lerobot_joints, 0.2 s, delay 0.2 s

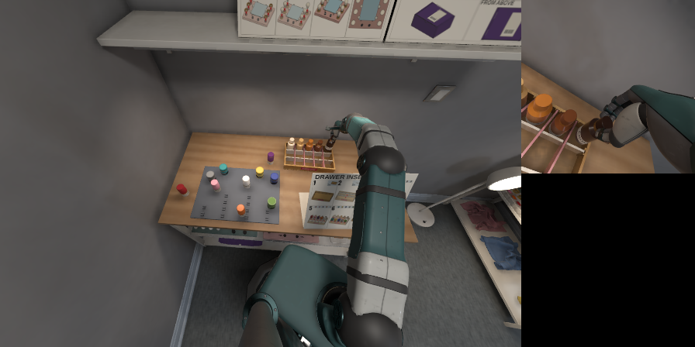R joints -20 67 53 24 0, 776 275 145, 0 0 -100, 94 34 0, 18, tips 14 30 124, 24 63 125, 6 63 125. Torso joints 713. Base. Head 35 58. Camera -3 213 850, 43 30 -85, 58 -82 0
{"j1.pos": -19.9, "j2.pos": 66.9, "j3.pos": 52.6, "j4.pos": 23.7, "j5.pos": 0.1, "grip.pos": 19, "thumb_x.pos": 14.5, "thumb_y.pos": 29.9, "thumb_z.pos": 124.1, "index_x.pos": 23.6, "index_y.pos": 62.8, "index_z.pos": 125.4, "middle_x.pos": 5.7, "middle_y.pos": 63.0, "middle_z.pos": 125.4, "t1.pos": 713.0, "forward.pos": 0.0, "left.pos": 0.0, "turn_left.pos": 0.0, "pan.pos": 35.3, "tilt.pos": 58.1}

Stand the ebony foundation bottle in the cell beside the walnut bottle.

{"j1.pos": -20.0, "j2.pos": 68.6, "j3.pos": 54.0, "j4.pos": 19.5, "j5.pos": 0.1, "grip.pos": 3, "thumb_x.pos": 15.2, "thumb_y.pos": 45.9, "thumb_z.pos": 119.2, "index_x.pos": 22.3, "index_y.pos": 54.9, "index_z.pos": 123.1, "middle_x.pos": 5.5, "middle_y.pos": 54.2, "middle_z.pos": 121.7, "t1.pos": 713.0, "forward.pos": 0.1, "left.pos": 0.0, "turn_left.pos": 0.0, "pan.pos": 35.2, "tilt.pos": 58.1}
